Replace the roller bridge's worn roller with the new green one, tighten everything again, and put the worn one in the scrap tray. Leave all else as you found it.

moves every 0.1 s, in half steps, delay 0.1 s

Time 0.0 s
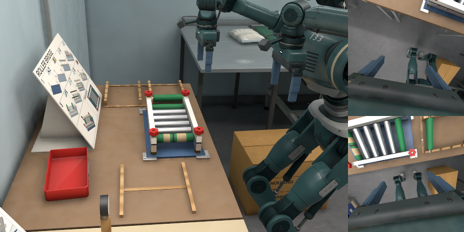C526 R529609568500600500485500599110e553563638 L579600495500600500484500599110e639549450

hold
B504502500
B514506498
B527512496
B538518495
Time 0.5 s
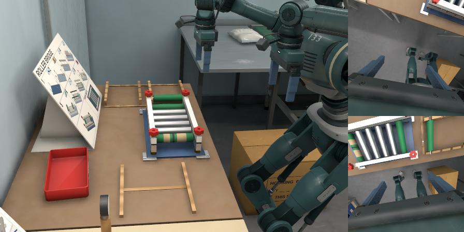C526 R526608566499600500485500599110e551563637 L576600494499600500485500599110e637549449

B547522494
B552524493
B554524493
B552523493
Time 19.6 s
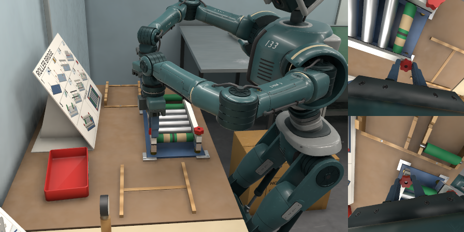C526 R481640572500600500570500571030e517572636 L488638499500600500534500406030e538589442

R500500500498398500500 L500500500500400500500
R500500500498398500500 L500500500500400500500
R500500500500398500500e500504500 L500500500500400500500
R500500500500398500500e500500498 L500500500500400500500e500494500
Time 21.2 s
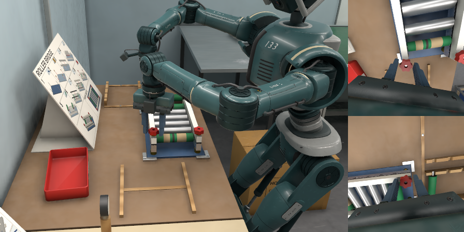C526 R481640572500600500490500599039e517575636 L488638499500600500593500463039e538589442

R500500500500606500500e502488498 L500500500500608500500
R500500498498608500500 L500500500500608500500
R500498498498608500500 L500500500500608500500
R500500500500608500500 L500500500500606500500
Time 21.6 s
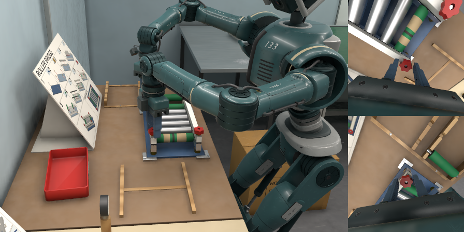C526 R481640572500600500565500576039e517573636 L488638499500600500537500407039e538589442

R500500500500608500500e502486496 L500500500500606500500e500494500
R500500500500608500500 L500500500502608500500
R500500500500606500500 L500498502502608500500
R500500500500606500500 L500500500500608500500
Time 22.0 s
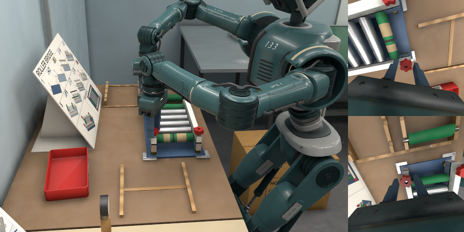C526 R481640572500600500600500504039e517571635 L488638499500600500458500409039e538589442

R500500500500608500500e502484494 L500500500500608500500
R500500500498608500500 L500500500500608500500
R500500500498608500500 L500500500500608500500
R500500500500608498500 L500500500500608500500
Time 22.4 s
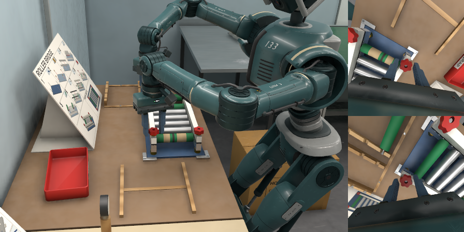C526 R481640572499600500571500430039e518568634 L488638499500600500405500470039e537589442

R500500500500606498500e501482490 L500500500500606500500
R500500500500606500500 L500500500500606500500
R500498500500608500500 L500500500502608500500
R500500500500608500500 L500500500502606500500
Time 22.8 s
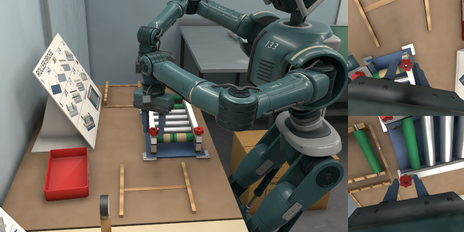C526 R481640572500600500498500400039e518565633 L488638499500600499413500549039e537589442

R500500500500608500500 L500500500500606500500e500494500
R502500500500606500500 L500500500500608500500
R500500500500606500500 L498500500500608500500
R500500500500608498500e505478488 L500500500500608500500
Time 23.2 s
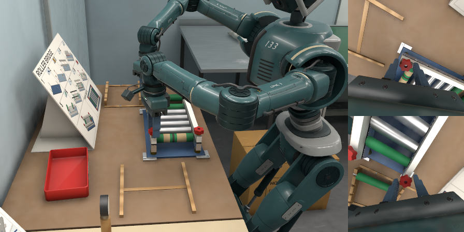C526 R481639572500600500426500433039e519562632 L488638499500600500476500597039e538589442

R500500498500608498500 L500500500500608500500
R500498500500596500489 L500500500500596500488
R500500500500540500500 L500500500500540500500
R500500500500476500500 L500500500500474500500
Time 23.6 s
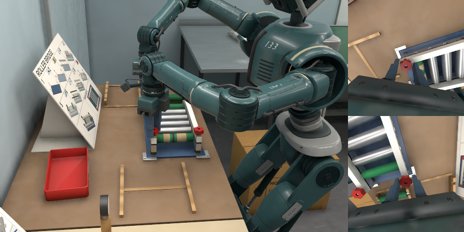C526 R481639572500600500400500499031e520557629 L488638499500600500545500589032e538589442

R498500500500428500496 L500500500500428500500
R498500500500402500500 L500500500500404500500
R498500500500394502500 L500500500500394500496e498494500
R498500500500392502500 L500500500500392500500
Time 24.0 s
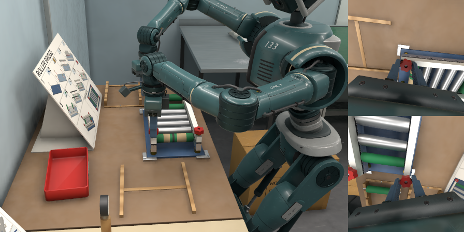C526 R481639572501600500416501446030e519560631 L488638499500600500490500600030e538590442

R498500500500392500500 L500500500500392500500
R498500500498392500500 L500500500500392500500
R498500500498392500500e498512504 L500500500500394500500
R498500500500392502500 L500500500500392500500
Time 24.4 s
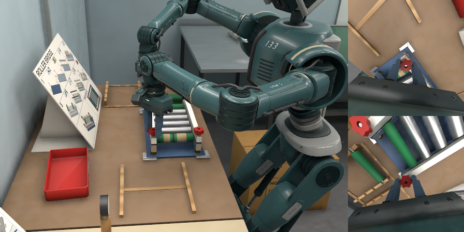C526 R481639572501600500483500401030e518564633 L488638499500600500420500561030e538589442

R498500500500394502500 L500500500500392500500
R498500500500394502500 L500500500500394500500e498494500
R498500500500392500500 L500500500500394498500
R498500500500392500500 L500500500500392498500
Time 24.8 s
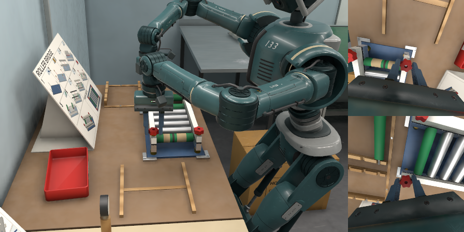C526 R481639572500600501560501420030e518567634 L488638499500600500401500484030e538589442

R498500500498392500500 L500500500500392500500
R498500498498392500500e500510504 L500500500500392500500
R498500498500394502500 L500500500500392498500
R498500498500392502500 L500500500500392500500e498494500
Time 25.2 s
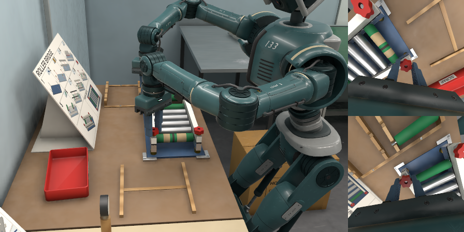C526 R481639572500600500599500489030e518570635 L488638499500600500445500417030e538589442

R498500500500392500500 L500500500500394500500
R498500500500392500500 L500500500500392500500
R498500500500394500500 L500500500500392498500
R498500500500392500500 L500500500500392498500
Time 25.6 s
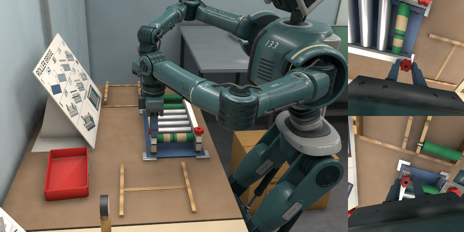C526 R481639572500600500576500565030e517572636 L488638499500600500523500403030e538589442

R498500500500392500500e500506500 L500500500500394500500
R498500500500394502500e500502498 L500500500500394500500e500494500
R498500500500392502500 L500500500500392500500
R500500500500392500500 L500500500500392500500
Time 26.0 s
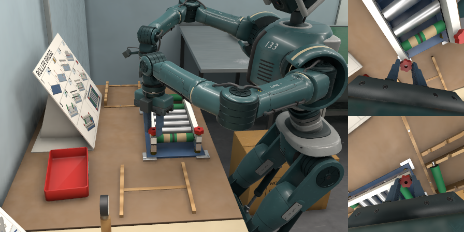C526 R481639572500600500504500600030e517574636 L488638499500600501587500450030e538588442

R500500500500392500500 L500500500500392498500
R500500500500400500500e500504502 L500500500500400498500
R498500500500438500500 L500500500500438500500
R498500500500480500500 L500500500500480500500
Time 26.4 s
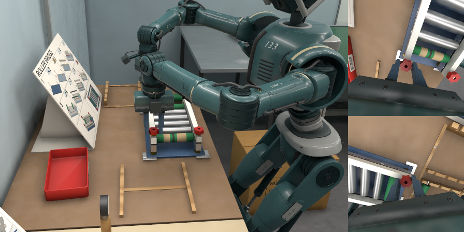C526 R481639572500600500435500576030e517576637 L488638499499600501597500523030e538588442

hold
hold
R500500500500522500510 L500500500500522500510
R500500500500548500509 L500500500500548500509
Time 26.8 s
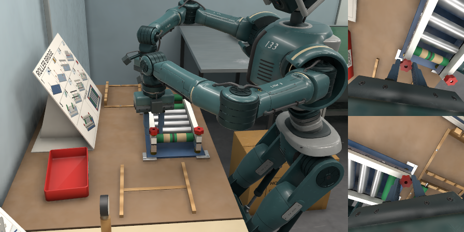C526 R481639572500600500433500575031e517576636 L488638499499600501597500524030e538588442

R500502500500576500500 L500500500500574500500
R500500500500596500500 L500500500500596500500
R500500500500606500500e502488500 L500500500500606500500
R500500500500608500500 L500500500500608500500
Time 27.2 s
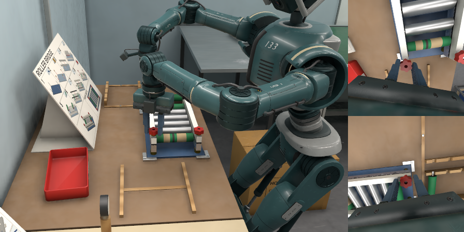C526 R481639572500600500489500599039e517575636 L488638499500600501593500464034e538589442

R500500500500608500500 L500500500500608500500
R500500500498608500500 L500500500500608500500
R500500498498608500500e502486496 L500498500500608500500
R502500500500606500500 L500498500500606500500
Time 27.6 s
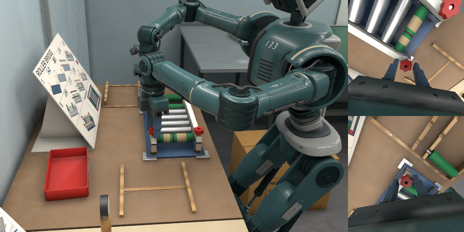C526 R481639572500600500565500576039e517573636 L488638499501600500537500407039e538589442

R500498500500606500500 L500500500500606502500
R500500500500606500500 L500500500502606502500e500496500
R500500500500608500500 L500500500500608500500
R500500500500608500500 L500500500500608500500
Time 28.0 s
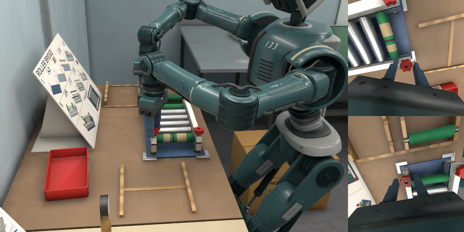C526 R481639572500600500600500505039e517571635 L488638499500600500458500409039e538589442

R500500500500606498500e502486494 L500502500500606500500
R500500500500606500500 L500500500500606500500
R500500500500608500500 L500500500500608500500
R500500500498608500500 L500500500500608500500
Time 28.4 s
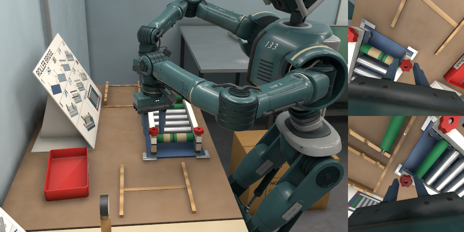C526 R481639572500600501572501430039e518568634 L488638499500600499405500469039e537589442

R500500500500606500500e501484492 L500500500500606500500
R500500500500606500500 L500500500500606500500
R500500500500608500500 L500500500500608500500
R500500500500608500500 L500500500500608500500
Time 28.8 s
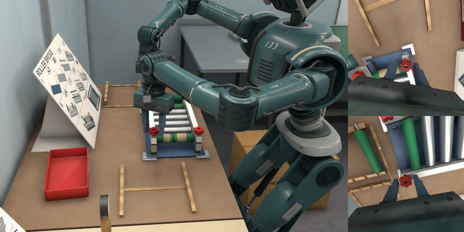C526 R481639572500600500498500400039e518565633 L488638499500600500412500548039e538589442

R500500500500606500500e503480492 L500500500500606500500e500494500
R500500500500606500500 L500500500500606500500
R500500500500606500500 L498498500500608500500
R500500500500608500500 L500500500500608498500
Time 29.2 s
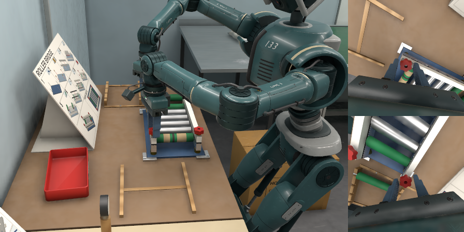C526 R481639572500600500426500433039e519561632 L488638499499600500475500597039e538589442

R500498498498608500500 L500500500500606500500
R500500500498596500488e505480490 L500500500500596500488
R502500500500540498500 L500500500500540500500
R500500500500476500500 L500500500500476500500
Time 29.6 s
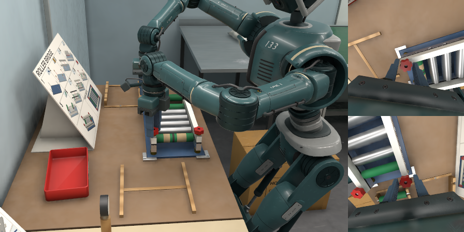C526 R481639572500600500400500498035e520558630 L488638499500600500545500590032e538589442

R500500500500430500500 L500500500500430500500
R498500500500402500500 L500500500500404500500
R498500500500394500496 L500500500500394500496
R498500500500392500500 L500500500500392500500e498494500
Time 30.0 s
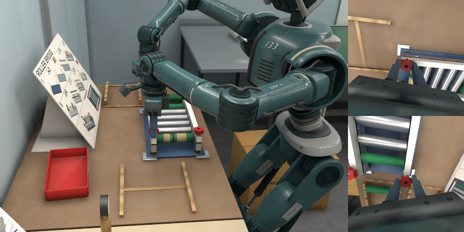C526 R481639572501600500417500445031e519560631 L488638499500600500490500600031e538589442

R498500500500392502500 L500500500500392500500
R498500500500392502500 L500500500500392500500
R498500500500394500500 L500500500500392500500
R498500500500394500500e500510504 L500500500500392500500
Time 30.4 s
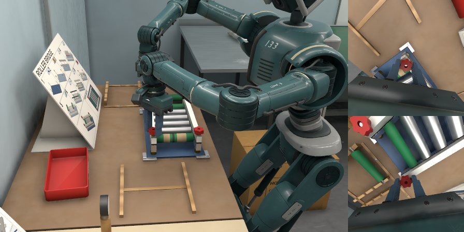C526 R481639572500600500483500401031e518564633 L488638499500600500420500561031e538589442

R498500500500392502500 L500500500500392500500e498496500
R498500498500392502500 L500500500500394500500
R498500498500392502500 L500500500500392500500
R498500498500394500500 L500500500500392498500
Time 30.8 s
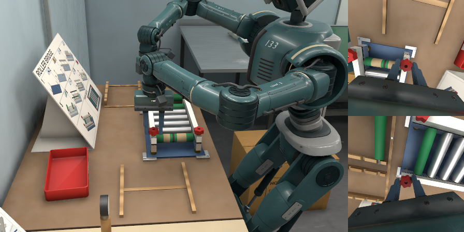C526 R481639572500600500561500420031e518566634 L488638499500600500401500483031e538588442

R498500498500394500500 L500500500500394498500
R498500498498392502500 L500500500500392500500
R498500498498392502500 L500500500500392500500
R498500498500392500500e500508502 L500500500500392500500e500494500
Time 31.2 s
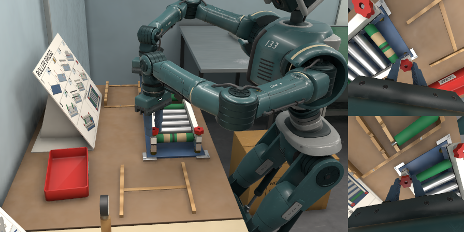C526 R481639572500600500599500489031e517570635 L488638499500600500445500416031e537589442

R500500498500392500500 L500500500500392500500
R500500498500394502500 L500500500500394500500
R500500498500392500500e500504502 L500500500500392500500
R500500498500392500500 L500500500500392500500
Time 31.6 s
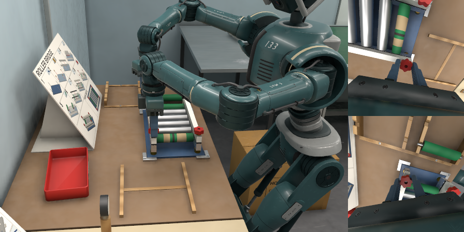C526 R481639572500600500576500565031e517573636 L488638499500600500523500403031e538588442

R500500498500392500500 L500500500500392500500
R500500498498394500500 L500500500500394500500
R500500500498394500500 L500500500500394500500
R500500500500392500500e500504502 L500500500500392500500
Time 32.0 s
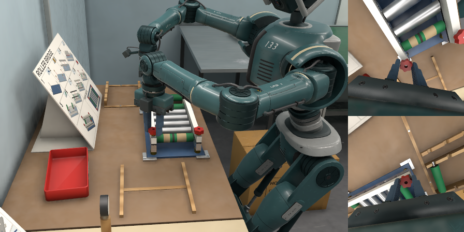C526 R481639572500600500505500600031e517574636 L488638499500600500587500450031e538589442

R500500500500392500500 L500500500500392500500
R500500500500400500500 L500500500500400500500e500494502
R500500500500438500500 L500500500500436500500
R500500500500478500500
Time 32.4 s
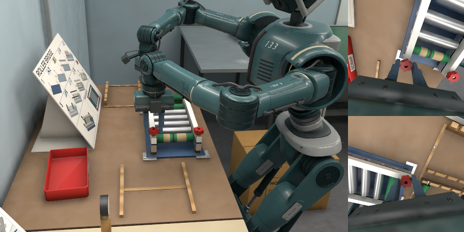C526 R481639572500600500433500575031e517576636 L488638499499600500597500526031e538588442

hold
hold
R500500500500522500510 L500500500500522500510
R500500500500548500508 L500500500500548500508
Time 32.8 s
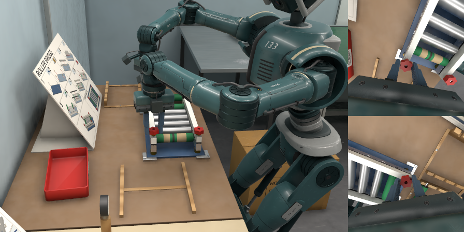C526 R481639572500600500434500575032e517576636 L488638499499600500597500525031e538588442

R500500500500574500500 L500500500500574500500
R500500500500594500500e502490500 L500500500500594500500
R500500500500602500500 L500500500500602500500
R500500500500604500500 L500500500500604500500
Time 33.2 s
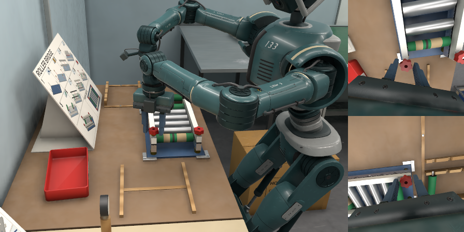C526 R481639572500600500488500599039e517575636 L488638499500600500594500465039e538588442

R500500500500604500500e502488498 L500500500500604500500
R500500500500604500500 L500500500500604500500
R500500500498604500500 L500500500500604500500
R500500500498604500500 L500500500500604500500
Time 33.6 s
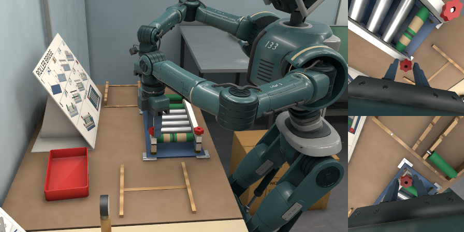C526 R481639572500600500563500578039e517573636 L488638499500600500541500409039e538589442

R500500500500604500500e502486496 L500500502500606500500e500494500
R500500500500604500500 L500500500502604500500
R500500500500604500500 L500498500502604500500
R500500500500604500500 L500500500500604500500
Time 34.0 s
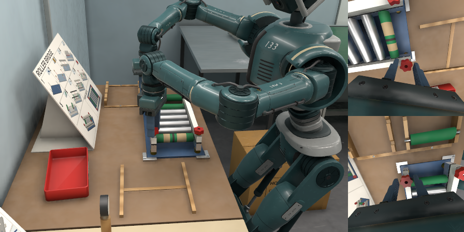C526 R481639572500600500600500510039e518571636 L488638499501600500463500407039e537588442

R500500500500606500500 L500500500500606500500
R500500500500604498500e502484494 L500500500500604500500
R500500500500604500500 L500500500500604500500
R500498500500604500500 L500500500500604500500
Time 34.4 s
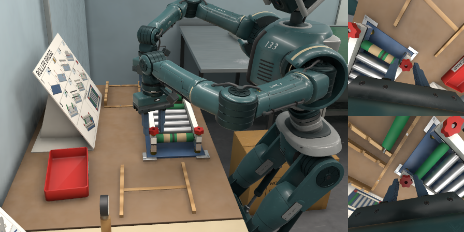C526 R481639572500600500577500436039e518569635 L488638499500600499408500461039e537589442

R502500500500604500500 L500500500502604500500
R500500500500604500500 L500500500502604500500
R500500498500604500500e504482494 L500500500500604500500
R500500500500606500500 L500500500500604500500
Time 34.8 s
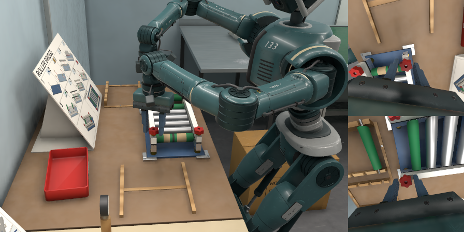C526 R481639572500600500508500400039e518566634 L488638499500600500408500539039e537589442

R500500500500604500500 L500500500500604500500e500494500
R500500500500604500500 L500500500500604500500
R500500500500604500500 L500500500500604500500
R500500500500604500500 L500500500500604500500
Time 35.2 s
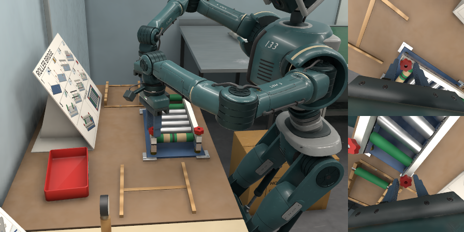C526 R481639572500600500434501425039e519562632 L488638499500600500463500593039e537588442

R500500500500604500500e505480490 L500500500500606500500
R500500500500592500489 L500500500500594500489
R500500500500538500500 L500500500500538500500
R500500500500476500500 L500500500500474500500
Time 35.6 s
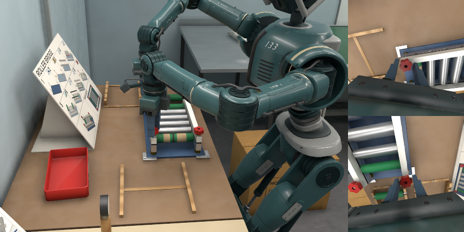C526 R481639572500600500401500485031e520559630 L488638499500600500532500595033e538589442

R498500500500428500500 L500500500500428500500
R498500500500402500500 L500500500500404500500
R498500500500394500495 L500500500500394500495e500494498
R498500500500392500500 L500500500500392500500
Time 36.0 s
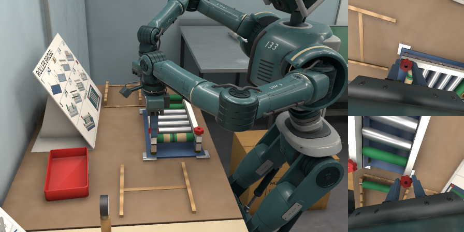C526 R481639572500600501425501434031e519561632 L488638499500600500476500597031e537589442

R498500500500392500500 L500500500500392500500
R498500500500392500500 L500500500500392500500
R498498500500392500500e500512506 L500500500500392500500
R498498500500392500500 L500500500500392500500
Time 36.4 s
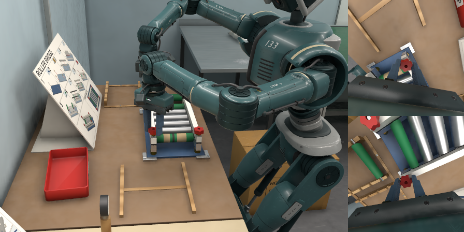C526 R481639572500600501497501400031e518565633 L488638499500600500413500549031e537589442

R498500500500392500500e498508500 L500500500500392500500e500494500
R498500498500394502500 L500500500500394500500
R498500498500392502500 L500500500500394500500
R498500498500392500500 L500500500500392500500
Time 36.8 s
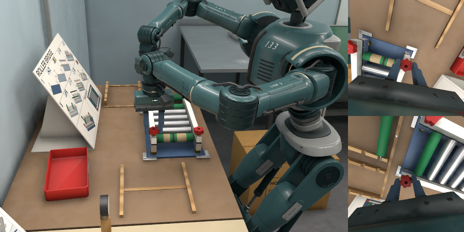C526 R481639572500600501571500429031e518567634 L488637499500600500405500470031e537588442

R498500498500394500500 L500500500500392500500
R498500498498392500500 L500500500500392500500
R498500498498392500500e500506504 L500500500500394500500
R500500498500392502500 L500500500500394498500
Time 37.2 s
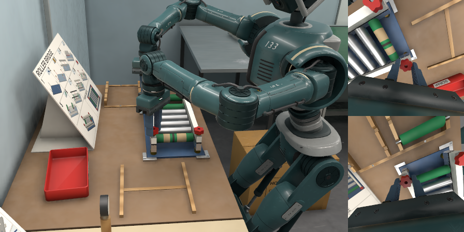C526 R481639572500600500600500503031e517571635 L488637499500600500457500410031e538589442

R500500498500392502500 L500500500500392498500
R500500498498392500500 L500500500500392500500
R500498498500392500500e500510506 L500500500500392500500e500492500
R500500498500392500500 L500500500500392500500
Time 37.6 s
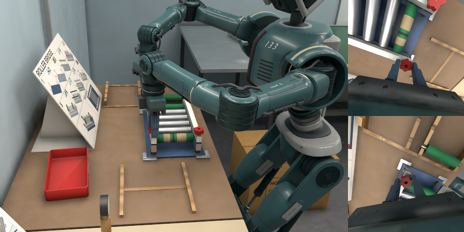C526 R481639572500600500566500575031e517573636 L488637499500600500536500407031e538589442

R500500500500394500500 L500500500500392500500
R500500500500394500500e500506502 L500500500500394500500
R500500500500392500500 L500500500500394500500
R500500500500392500500 L500500500500392498500
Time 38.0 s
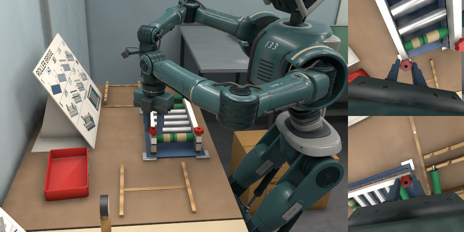C526 R481639572500600500490500600031e517575636 L488637499500600501593501463031e538588442

R500500500500392500500 L500500500500392498500
R500500500500402500500e500504502 L500500500500402500500
R500496500500438500500 L500496500500438500500
R500494500 L500494500
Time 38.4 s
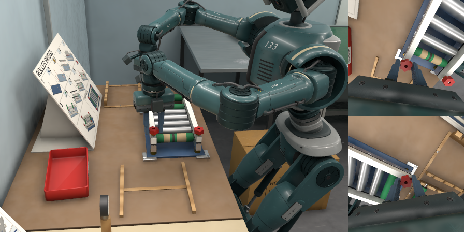C526 R481639572500600500425501566031e517577637 L488637499500600501593500536031e538588442

hold
R500498500 L500498500500500500500
hold
hold
R500482502 L500484500
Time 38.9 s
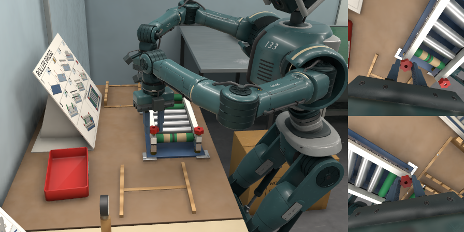C526 R481638572500600500423500563031e517576637 L488636499500600501592500540031e538588442

R496466504500504500500 L500468496500504500500
R481468519500526500500 L501470480500522500500
R466482536500548500500 L503482462498544500500
R455496547500564500500 L504498448500560500500
